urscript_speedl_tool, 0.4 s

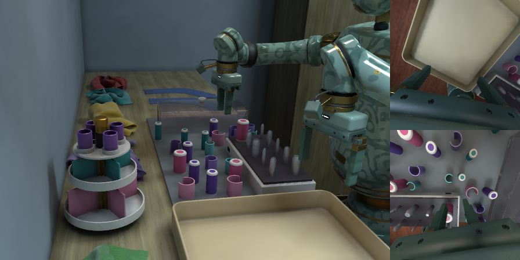R 108 391 1211, 0 100 0, -44 0 90, 36. L 271 338 700, 0 100 -1, -50 1 86, 110. Base. Camera 1331, 1 36 93, 100 -4 0

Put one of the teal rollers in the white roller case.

speedl(in_tool([0.178, 0.127, 0.079, 0.00, 0.00, 0.00]), a=5) # right
rq_move(171) # right
speedl(in_tool([0.000, 0.000, 0.000, 0.00, 0.00, 0.00]), a=5) # left
rq_move(0) # left
set_base([0.000, 0.000, 0.000])
